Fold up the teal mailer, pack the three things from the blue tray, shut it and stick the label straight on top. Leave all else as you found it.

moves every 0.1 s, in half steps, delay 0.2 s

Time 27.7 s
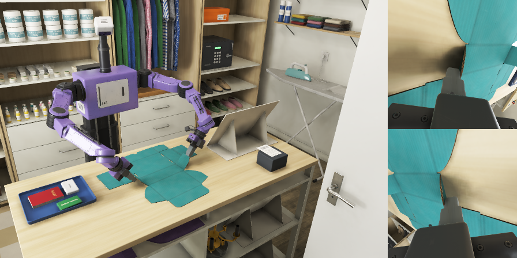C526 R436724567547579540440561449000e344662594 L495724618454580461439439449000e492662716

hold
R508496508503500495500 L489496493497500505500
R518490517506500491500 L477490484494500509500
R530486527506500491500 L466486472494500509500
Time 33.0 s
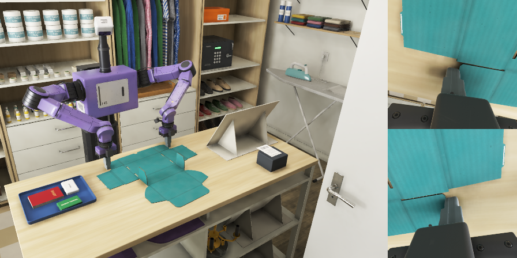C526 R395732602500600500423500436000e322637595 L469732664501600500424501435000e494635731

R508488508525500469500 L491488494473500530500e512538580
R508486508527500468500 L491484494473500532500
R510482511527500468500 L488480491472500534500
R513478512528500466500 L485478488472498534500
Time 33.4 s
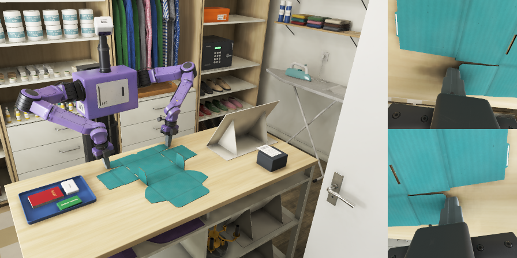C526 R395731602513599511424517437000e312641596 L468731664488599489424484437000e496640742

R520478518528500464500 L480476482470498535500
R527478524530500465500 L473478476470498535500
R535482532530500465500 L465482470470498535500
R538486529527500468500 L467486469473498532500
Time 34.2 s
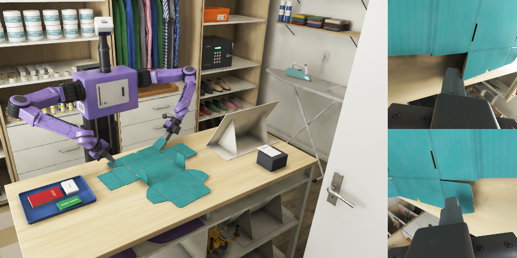C526 R402724608547579540440561449000e299651599 L461724658453579461440439449000e496651757

R500504500
hold
hold
R492504492492500508500 L501504502509500490500
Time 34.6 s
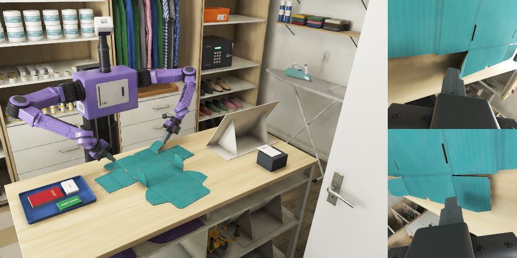C526 R402723608548578541441563450000e299651599 L461723658452578459441437450000e496651758

R485504479483498518500 L504506507521500477500e502472476
R473506460468496535500e520472493 L510506511537498460500
R464506447459496547500e534458490 L515506514549496447500
R457506435450494555500e549446488 L519506515553494440500
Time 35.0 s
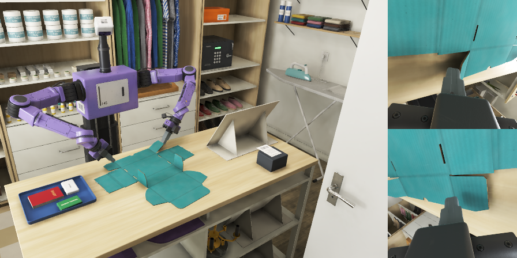C526 R401723607545581537438558447000e299650599 L461724658456582463438443447000e496649756

R456506432448494557500e565440488 L521506516551494439500
R463516445456496548500e563450490 L514520510539494454500
R477528461467498537500e556468490 L505534503524496471500
R491542481482498520500 L500532500512498487500
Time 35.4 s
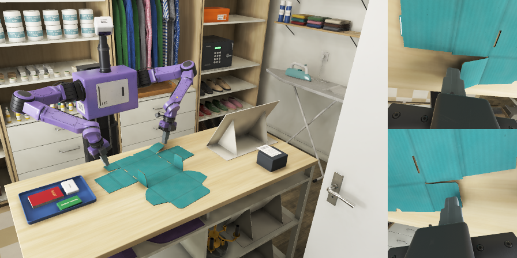C526 R394724597517597515428522434000e307642597 L464724661487599489427483434000e495636739

R499546496 L498520499
R501536502
hold
hold
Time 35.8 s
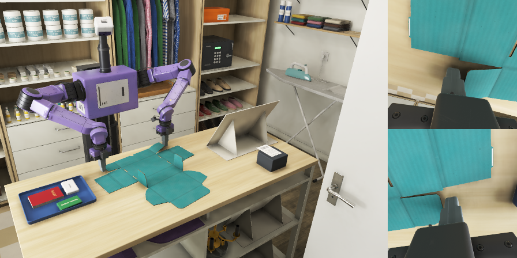C526 R391730592501600501427501431000e316640596 L464729661500600500427500431000e492633728

hold
hold
R505502505499500502500 L493502496
R510504511 L486504490
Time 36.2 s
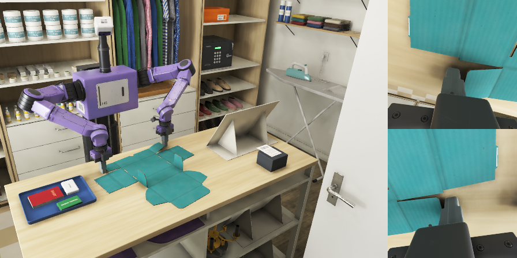C526 R391732592501600500427501431000e316640595 L464729661500600500427500431000e492633728

R513504514 L483504487
R511504513 L487504488
R508502508
R506502508500500500500
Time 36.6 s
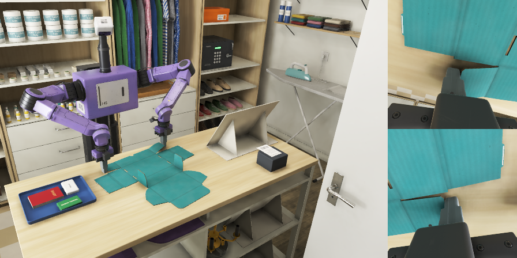C526 R393732594500600500427500431000e319639595 L462729660500600500427500431000e492633726

L495502497
R505502505502500499500
R505502505508500494500 L497504497494500507500
R505502505512500487500 L497504497489500511500
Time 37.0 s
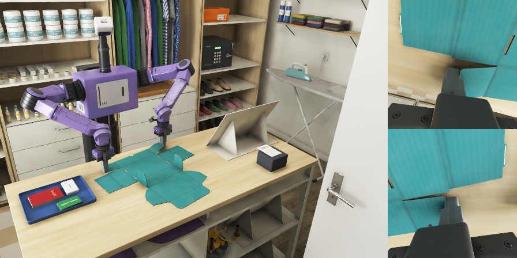C526 R393732594499600499427499431000e320639595 L462729659500600500427500432000e491632725

R505500505518500480500 L497506497481500518500
R505500505523500477500 L495506497477500523500
R505494505526500474500 L495506497474500526500e522540574
R507488506528500472500 L495504495473500530500
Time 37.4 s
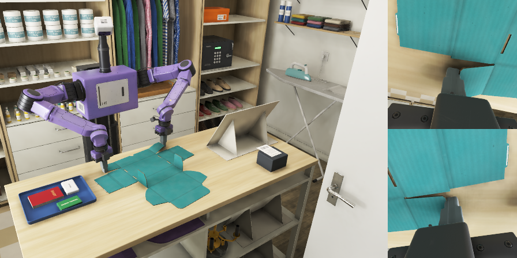C526 R393732594506600506428509432000e316641595 L462729659493600493427491432000e493634729

R508482508529500470500 L493502494473500530500
R511476511529500468500 L491498494471500530500
R515474514529500468500 L487486488469500531500
R522474520531500467500 L484476483469498533500
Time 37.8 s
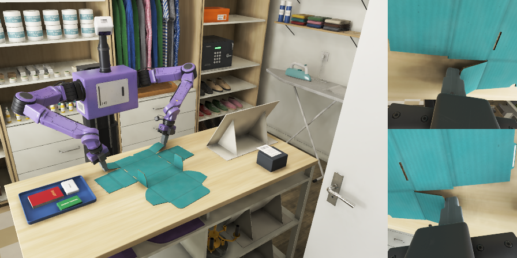C526 R394729595522595522431531435000e307645597 L461729659476595478431468435000e496642742

R526476526530500466500e473528509 L479472478469498531500
R530480527527500470500 L478474475472500528500
R522488520518500480500 L482484481480500520500
R512496509 L490492489
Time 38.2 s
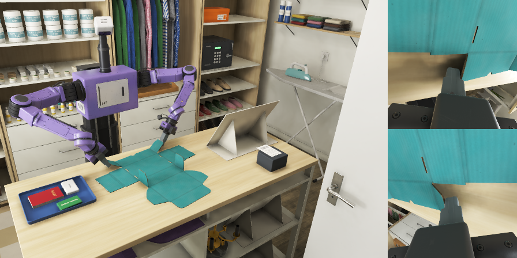C526 R398725599540583538440555443000e301650599 L458725656460583462440444443000e497648752

hold
R502502501502502499500
hold
R500502500
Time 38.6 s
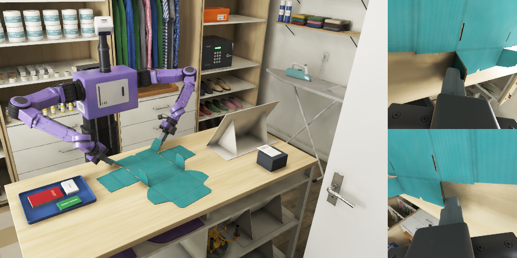C526 R400724601545578543443562446000e300652599 L456723654454578457443437447000e497650754

R501502502
R516496517503500497500 L499498498497500505500
R533490531506500491500 L498492493494500509500
R543486540 L486486482
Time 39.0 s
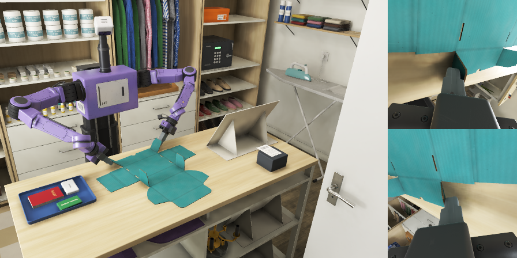C526 R400723601546578543443563447000e300652599 L456723654454578457443437447000e497650754

R543488542 L474486472e502500476
R543494540500500500500 L460492463e504492455
R543504540497500503500 L455502459502500499500
R543514540494500507500 L457514460506500493500
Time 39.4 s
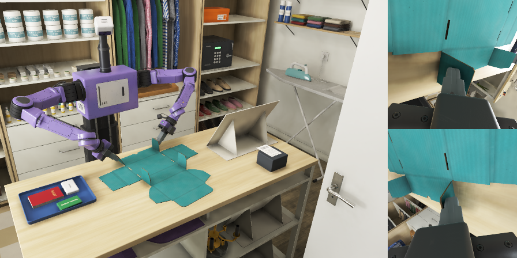C526 R407721608548575545445566449000e303651598 L453721651451575455446434449000e497651753

R541524540489500511500 L459524460512500487500
R543528540486500515500 L457526460515500483500
R545528543485500517500e580468488 L455528459515500483500e481462400
R537532533486500515500 L466534466512500485500
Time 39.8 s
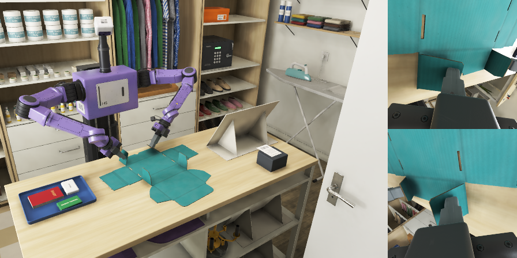C526 R415723615544579542442561446000e311648595 L445723644455579459442439446000e497648741

R523538523488500513500 L478538480512500487500
R510536511492500508500 L490536491
R505528505 L495526497
L498518499
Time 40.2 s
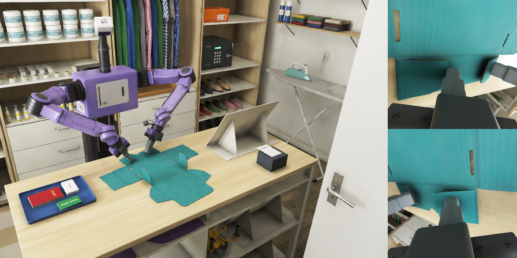C526 R420729620537586535437551441000e325644593 L440728638462586465437449441000e494643724

R498512499 L501508502
R490490491497500503500 L511486511505500497500
R478464480494500509500 L523458521508500494500
R462442463488500515500e463454513 L540438537514500487500e501450544
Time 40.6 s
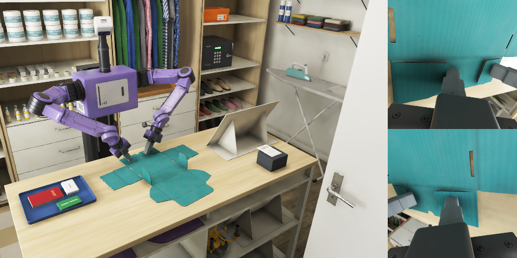C526 R421730620537587534437550441000e327644593 L439730638463586466437450441000e493643721

R453428459483500518500e460448516 L546428545517500482500e497444549
R456422464486500515500e458454518 L541424542514500485500
R469422475492498508500e462462517 L530424520
R478444490493486502500 L519444476
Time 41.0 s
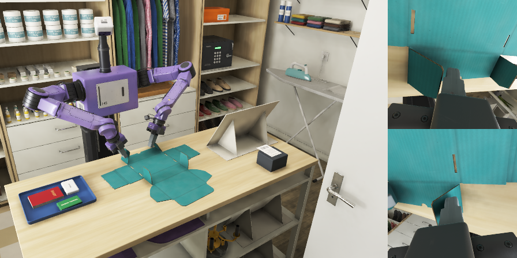C526 R414720614529592527433540437000e322638595 L446719644471592472433460437000e493636727

R481472503487472501500 L513472429500502500540
R478494513482460499500 L508496390499510498540
R477502517480452499500 L504506375496522493540
R476504521480446499500 L497514396489544487540e476532411
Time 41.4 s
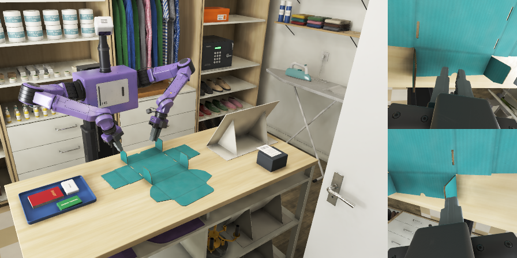C526 R410711613525594524439534429000e317633597 L449710639473593474432462437030e492631728

R474504522480444499500 L489520425482564481529e484540436
R473502524480444499500 L484524450479576478500e489542454
R473502524479444501500e491500502 L484526459478580475500e488538460
R474502522479444501500e496500501 L484528459478582475500e483536462
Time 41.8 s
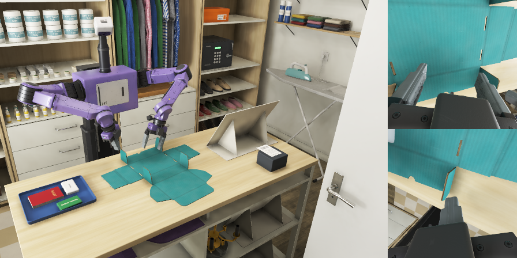C526 R406711616519596519466525409000e316632597 L449713621473593477415466461084e487636712

R474504522481444503500e498498501 L483528456479582476500e482536460
R474504522482442504500 L483528456479582476500e480536459
R474506522484442504500 L482528458481580478500e477534461
R479514515484442506500 L484528460481580478500e477536463
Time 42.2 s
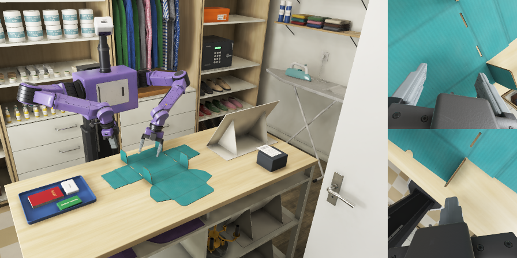C526 R401711620513598512499513401000e315633598 L446717614475594478403477511084e485643704

R486526507486442507500 L485528461483580479500e474536464
R495540497486442507500 L487536463484570481500e475536469
R499550487488444507500 L489546470488556484500e479536472
R504552485490448508500 L492550483492534490500
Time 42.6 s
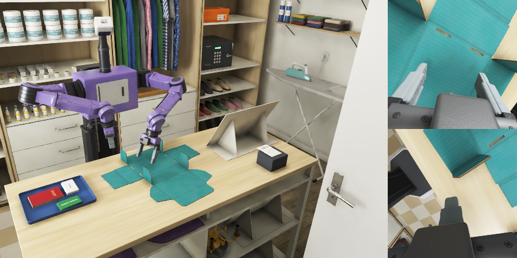C526 R397713623507600507534504406000e317633597 L443721607477595480419493558084e480651697

R504546486492454508500 L496548493
R503538490492464506500 L500542500
R502528492495474503500 L502536501
R502518494498484501500 L500524500
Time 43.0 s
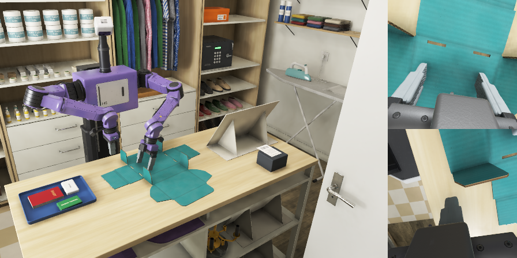C526 R398722620501600502561501421000e323636595 L442730604478596480432500573084e477657693

R501510496
hold
hold
hold
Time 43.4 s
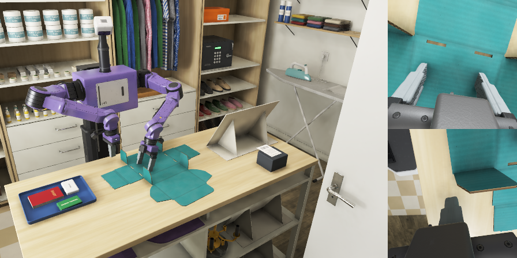C526 R398724620500600500569500427000e326637595 L442730604478595479432500573084e476658693

hold
hold
R504504493
hold
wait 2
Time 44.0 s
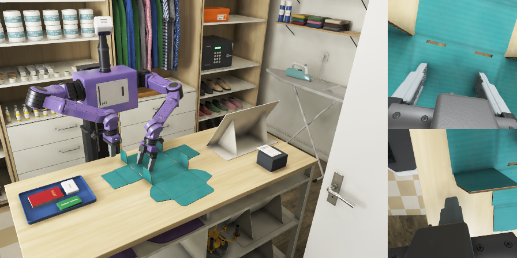C526 R398724619500600500568500427000e325637595 L442730604478595479432500573084e476658693

R508504510500502500500
R514504526500504500500
R520504541500506500500
R525504546500506500500e541490502
R527504532
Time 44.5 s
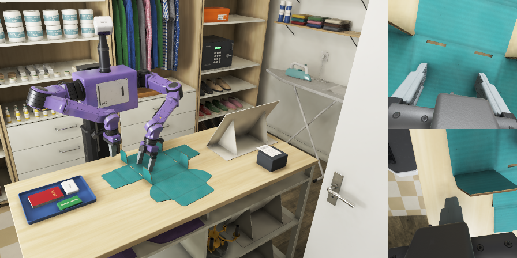C526 R399724621500600500568500426000e327636595 L442730604478595480432500573084e476658693

R529504516500504500500
R526502496
R520500487
R515492483
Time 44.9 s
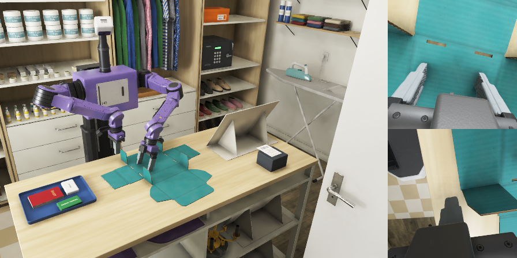C526 R403724628500600499565500424000e335635595 L442730604478595479432500573084e476658692

R513484483
R513476483
R516474479
R519474476
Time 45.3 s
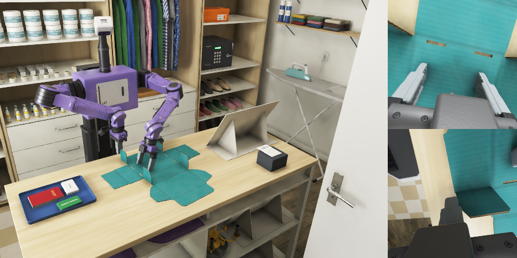C526 R406722626500600500565500424000e336635596 L442730604478595479432500573084e476658693

R524474473
R527476468
R530476465e501494502
R533480461
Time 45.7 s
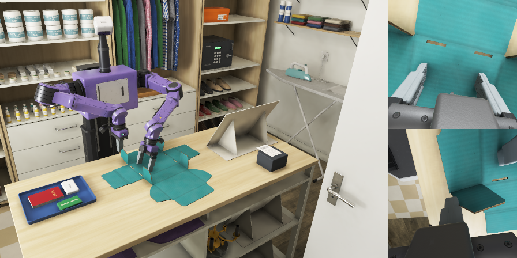C526 R408717623499600500565500424000e336632596 L442730604478595479432500573084e476658693

R534484457
R537490454
R539496453
R539504453
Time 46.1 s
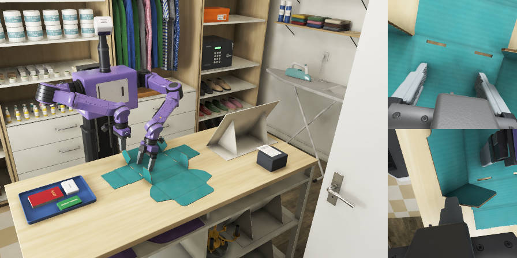C526 R413713617499600500565500424000e337632597 L442730604478595479432500573084e476658693

R539510454
R534516457e519514499
R534516459497500497500
R535502453487500488500
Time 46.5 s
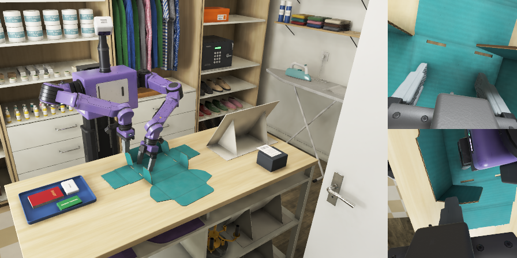C526 R419712610499600500565500424000e341632597 L442730604478595479432500573084e476658693

R544482443475500477500
R561464419463500467500e489486501
R579458399458500464500e499492502
R593468384468500473500e528506503
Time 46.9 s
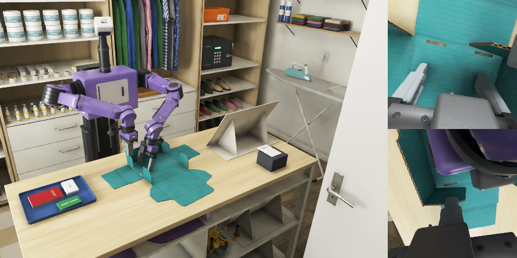C526 R425712603505600493565492424000e343634597 L442730604478595479432500573084e476658693

R600484380e558522507
R605498377493500494500e583536514
R604508381e598546522
R592522394e598554528
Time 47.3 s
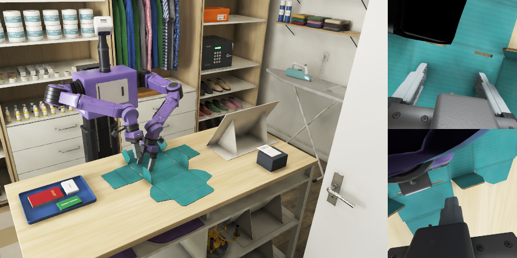C526 R440705584521594475561467428000e347635597 L442730604478595479432500573084e476658693

R574540414
R546566450
R524582481
R508588500
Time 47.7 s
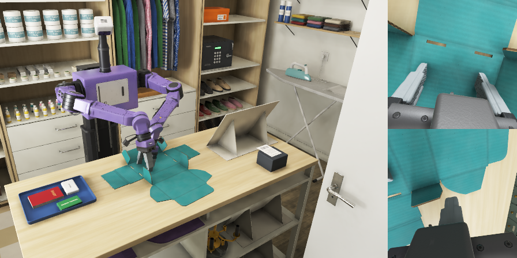C526 R456707566521594474561467428000e364644602 L442730604478595479432500573084e476658693

R500580506
R496552509
R491524512
R488496513e474484487
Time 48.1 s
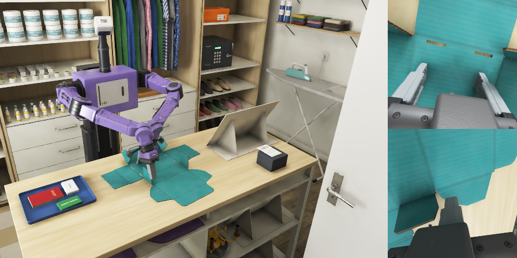C526 R458721564522594474561466429000e369651604 L442730604478595479432500573084e476658693

R486486515
R485480517
R483478518
R482476522
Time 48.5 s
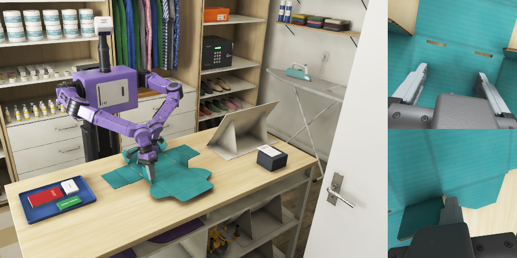C526 R456721566522594473561465429000e366650602 L442730604478595479432500573084e476658693

R479474523
R476476527
R474476528
R473480532
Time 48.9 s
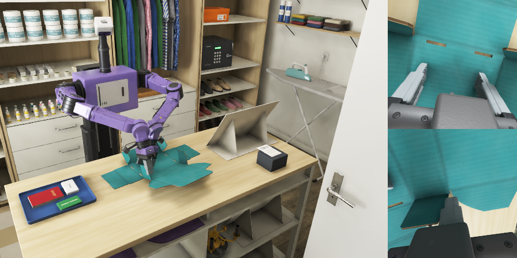C526 R453717570522594473561465429000e361645600 L442730604478595479432500573084e476658693

R470484535e463476490
R467492539
R465498538
R465504538
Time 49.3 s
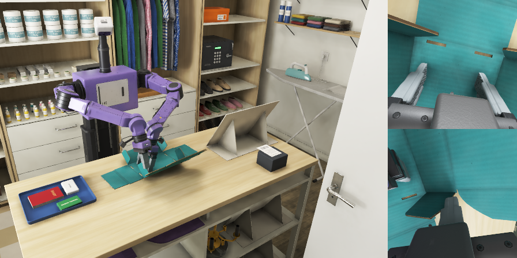C526 R448712576523594473561465429000e356640599 L442730604478595479432500573084e476658693

R467510537
R470516534
R473520530
R477520523
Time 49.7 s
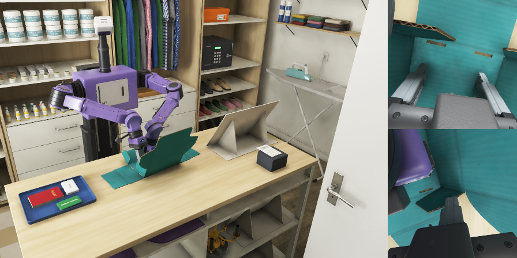C526 R442711583523594473561465429000e350637597 L442730604478595479432500573084e476658693

R483520518
R491522510
R497524503e497508497
hold
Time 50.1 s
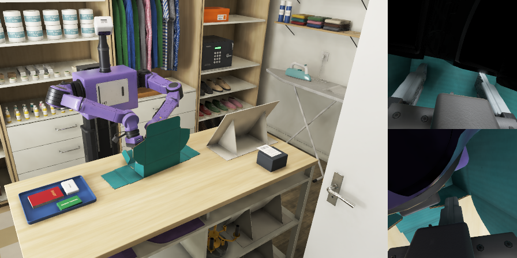C526 R438713588522594473561465429000e347636597 L442730604478595479432500573084e476658693

L500524500
hold
hold
L511506513
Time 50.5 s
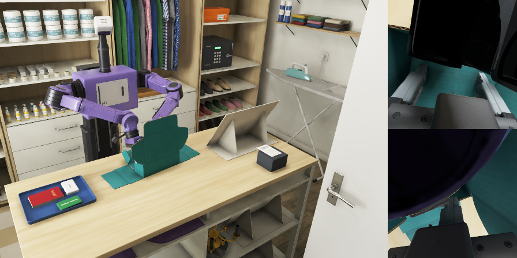C526 R437714589523594473561465429000e346637597 L442730604478595479432500573084e476658692

L522484526
L544448547e547460556
L556412560e555444573
L564394573e556434585
L565394583503500497510e550432592
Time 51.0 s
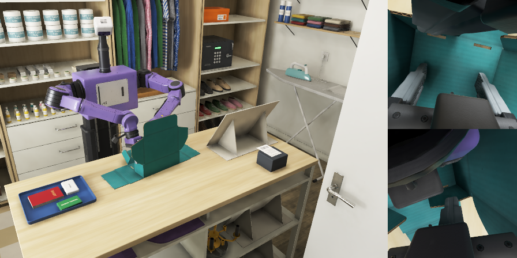C526 R437714589523594474561465429000e346637597 L445727608478595479432500573084e480656697

L559416607510502486500e541430596
L551444629515502473500e531432595
L541478641522504462500e519438584
L535504633523504461500e511450567
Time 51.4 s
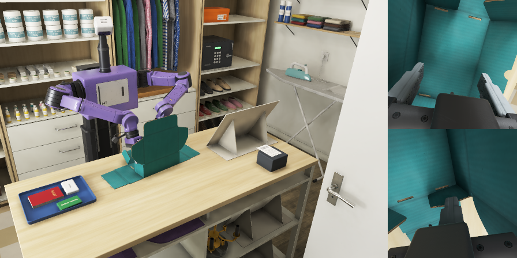C526 R437714589522594473561465429000e346637597 L455709622481596480432502573094e490645712

L527534594518502470500e505476536
L520552549513500483500e503498511
L518546509
L518524486504500499492
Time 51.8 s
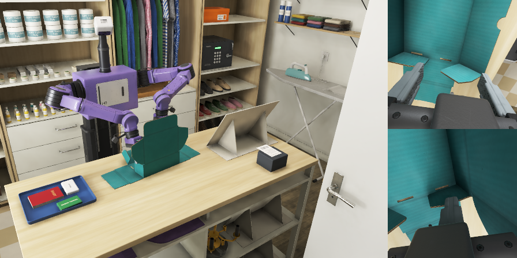C526 R437714589522594473561465429000e346637597 L462707644502600490435509575094e493637725

L523504475504500501500
L524496471505500503488
L530498466505500503500
L530502465503500503494
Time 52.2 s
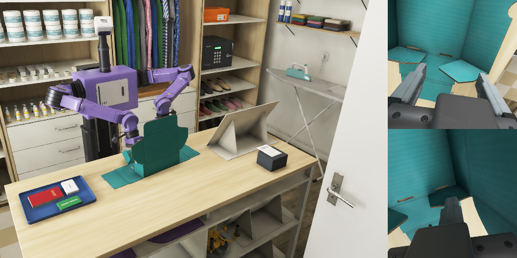C526 R437714589522594473561465429000e346637597 L465712645505600494435507575086e493638723

L528508466503500503500
L527512468503500503497
L524516471503500503500e495514480
L524518473503500503500
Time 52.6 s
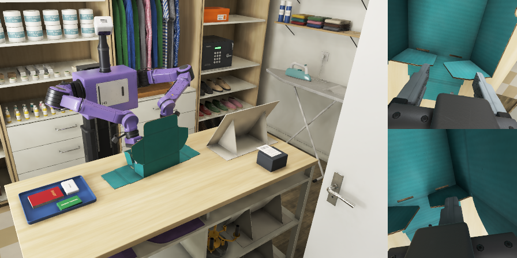C526 R437714589522594473561465429000e346637597 L469711639502600497435503576075e491639719

L521518477
L518518480502500501496
L512522487
L506526493
